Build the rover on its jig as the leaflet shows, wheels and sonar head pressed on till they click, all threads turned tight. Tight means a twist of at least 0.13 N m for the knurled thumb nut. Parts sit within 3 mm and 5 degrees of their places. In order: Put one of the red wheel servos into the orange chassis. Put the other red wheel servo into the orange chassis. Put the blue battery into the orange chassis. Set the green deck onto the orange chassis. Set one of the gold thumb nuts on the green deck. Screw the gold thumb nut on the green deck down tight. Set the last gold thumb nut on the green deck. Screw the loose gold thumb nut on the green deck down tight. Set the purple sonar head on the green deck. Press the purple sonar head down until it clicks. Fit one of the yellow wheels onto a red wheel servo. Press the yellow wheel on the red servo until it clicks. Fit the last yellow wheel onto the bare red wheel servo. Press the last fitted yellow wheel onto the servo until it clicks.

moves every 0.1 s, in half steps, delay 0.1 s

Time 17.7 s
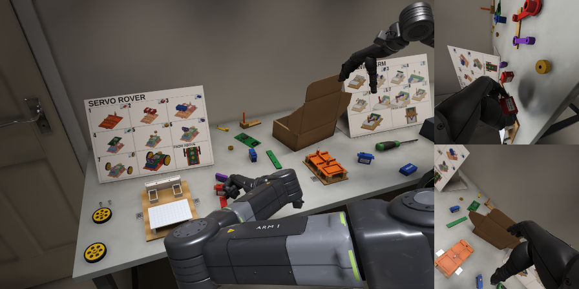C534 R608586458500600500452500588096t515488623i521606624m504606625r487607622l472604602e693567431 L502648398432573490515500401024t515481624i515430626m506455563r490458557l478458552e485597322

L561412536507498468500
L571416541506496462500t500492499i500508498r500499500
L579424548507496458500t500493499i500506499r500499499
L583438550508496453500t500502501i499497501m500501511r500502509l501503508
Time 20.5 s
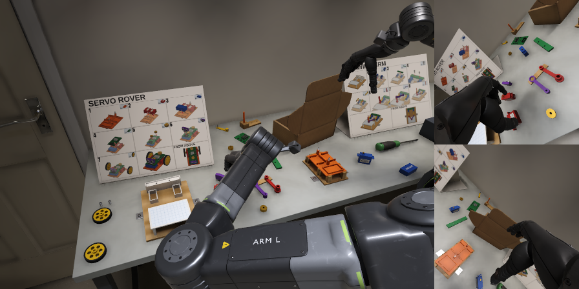C534 R608586458500600500452500588096t515488623i521606624m504606625r487607622l472604602e693567431 L508640404493600498528500404040t514491624i515416625m506456574r490460566l479461559e483597311

L459536481506494485500
L478526489503496492500
L492516494e497496490
L497510498
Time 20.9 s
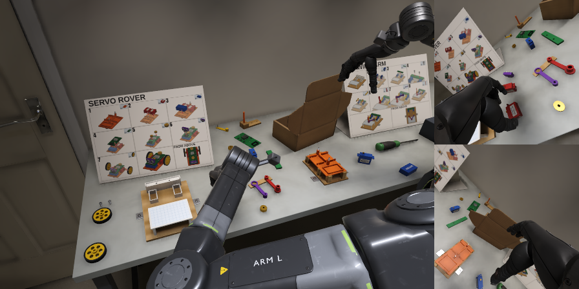C534 R608586457500600500452500588096t515488623i521606624m504606625r487607622l472604602e693567431 L503646402500600500531500405040t514491625i515416625m506456574r490460566l479461559e482597304

L500504500500500500500
hold
hold
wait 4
L497506498
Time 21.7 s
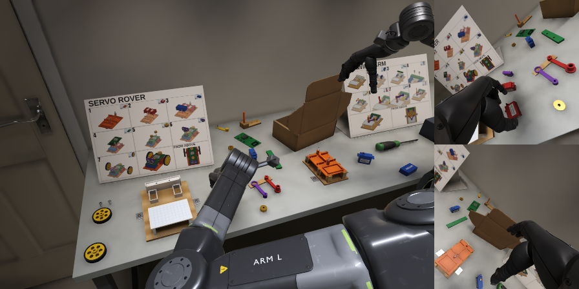C534 R608586458500600500452500588096t515488623i521606624m504606625r487607622l472604602e693567431 L503647402500600500531500405040t514491625i515416625m506456574r490460566l479461559e482597304

L492516497
L488528493
L485536494
L486538495
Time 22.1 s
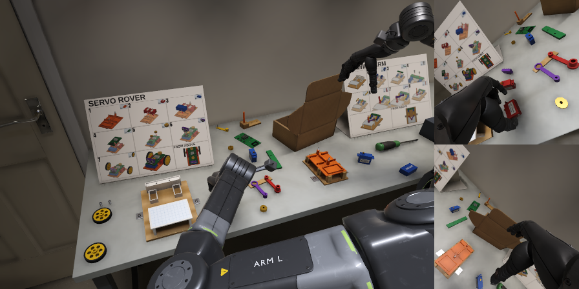C534 R608586458500600500452500588096t515488623i521606624m504606625r487607622l472604602e693567431 L500652401500600500531500405040t514491625i515416625m506456574r490460566l479461559e483599303

L492532497
L498522499
L501512498
L501506498
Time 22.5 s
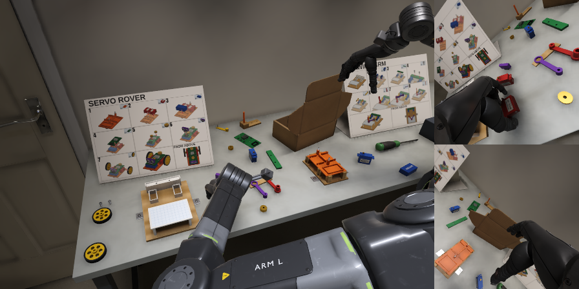C534 R608586458500600500452500588096t515488623i521606624m504606625r487607622l472604602e693567431 L499658401500600500531500405040t514491625i515416625m506456574r490460566l479461559e484601302

hold
hold
Lt501497500i500503500
Lt501495500i500505500
Li500505500
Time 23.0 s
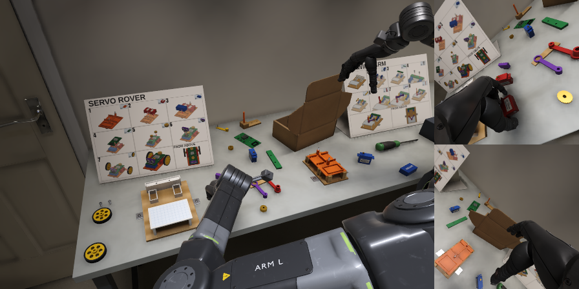C534 R608586458500600500452500588096t515488623i521606624m504606625r487607622l472604602e693567431 L499658401500600500531500405037t515489625i515418625m506456574r490460566l479461559e484601302

Lt500496500i500505500
Lt500497500i500505500
Lt500497500i500505500
Lt500496500i500505500
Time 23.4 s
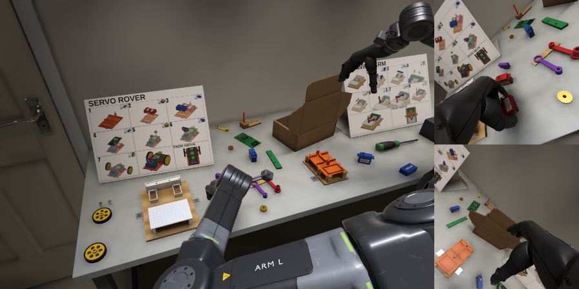C534 R608586458500600500452500588096t515488623i521606624m504606625r487607622l472604602e693567431 L499658401500600500531500405029t515484625i515424625m506456574r490460566l479461559e484601302

Lt500496500i500505500
Lt500496500i500505500
Lt500495500i500505500
Lt500497499i500504499
Lt500490498i501510498m500500498r500500498l500499498
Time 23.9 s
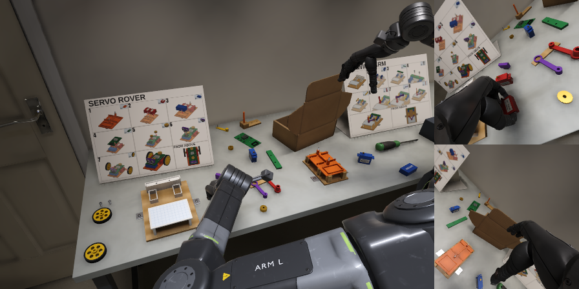C534 R608586458500600500452500588096t515488623i521606624m504606625r487607622l472604602e693567431 L499658401500600500531500405024t515481625i515428626m506456574r490460566l479461559e484601302

Lt501484497i502516496m500500497r500500497l501500497
Lt501482497i502517496m500500497r500500497l501500497
Lt501481496i502517495m500500497r500500497l501499497
Li502518495m500500497r500500497l501500497
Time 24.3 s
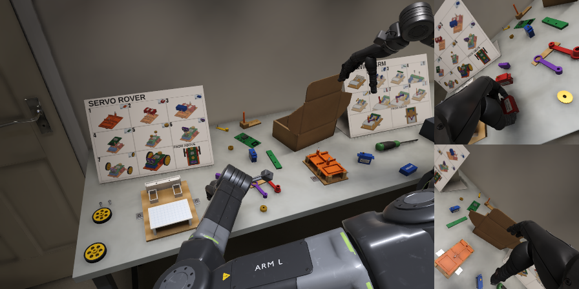C534 R608586458500600500452500588096t515488623i521606624m504606625r487607622l472604602e693567431 L499658401500600500531500405022t515480624i515430625m506456571r490460563l479461556e484601302

Lm500500497r500500497l500500498
Lm500500497r500500497l500500498
hold
Lm500500497r500499497l500499498
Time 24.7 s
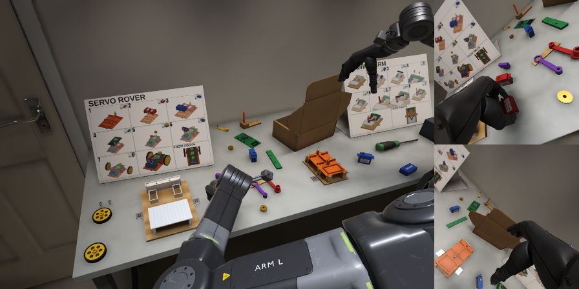C534 R608586458500600500452500588096t515488623i521606624m504606625r487607622l472604602e693567431 L499658401500600500531500405022t515480624i515430625m506456567r490460559l479460553e484601302

L501494498
L501488498m500500497
L503474500
L509456504m500499498r500499499l500499499
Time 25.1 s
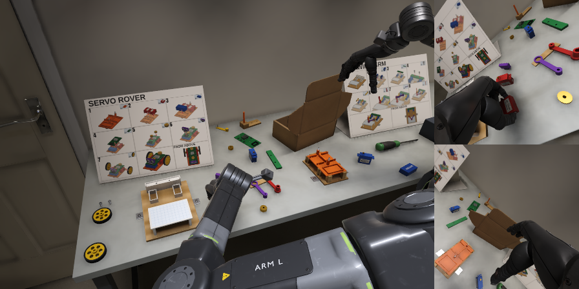C534 R608586458500600500452500588096t515488623i521606624m504606625r487607622l472604602e693567431 L500656401500600500531500405022t515480624i515430625m506456564r490459557l479460552e483600302

L522438511
L540424520500502500500
L558416529r499499499l500499500
L569414537e504486571
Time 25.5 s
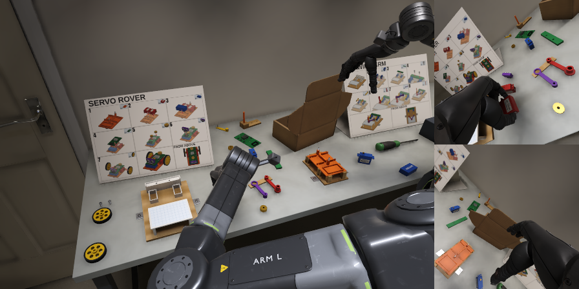C534 R608586457500600500452500588096t515488623i521606624m504606625r487607622l472604602e693567431 L507642405500600500531500405022t515480624i515430625m506455562r490458556l478458551e483598308

L581422542e510488586
L586434545
L592452547500502500500
L599468552
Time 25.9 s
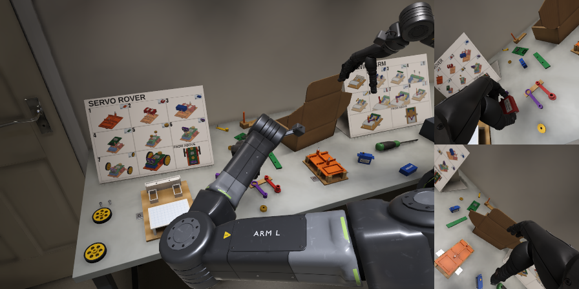C534 R608586458500600500452500588096t515488623i521606624m504606625r487607622l472604602e693567431 L524629414500600500530500405022t515480624i515430625m506455562r490457556l478458551e486597327

L605484554500502500500
L606492555e560504600
L608496556e566500598
L606498555e572500590
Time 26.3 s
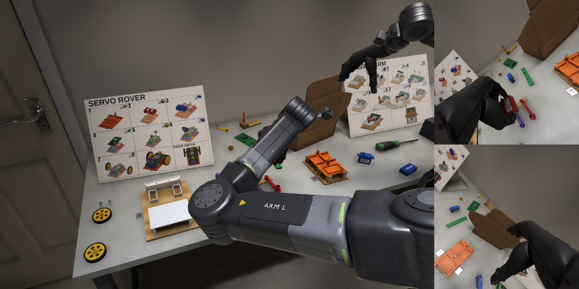C534 R608586458500600500452500588096t515488623i521606624m504606625r487607622l472604602e693567431 L545627426500600500529500404022t515480624i515430625m506455562r490457556l478458551e498598347

L609504555500502500500e580504583
L607510554e585504574
L603522553e586506565
L600532550503502500500e589508555
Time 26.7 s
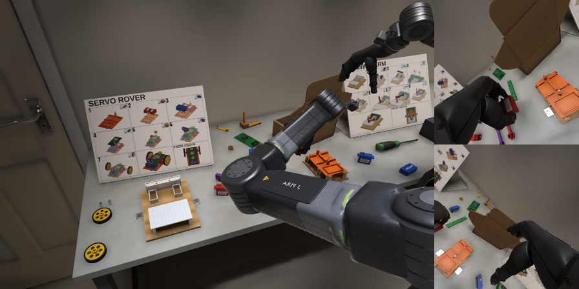C534 R608586458500600500452500588096t515488623i521606624m504606625r487607622l472604602e693567431 L567629438500600499529499404022t515480624i515430625m506455562r490457556l478458551e515598363

L591538546e579500545
L577538538e563482540
L552536527e543476530
L531528516e526482519
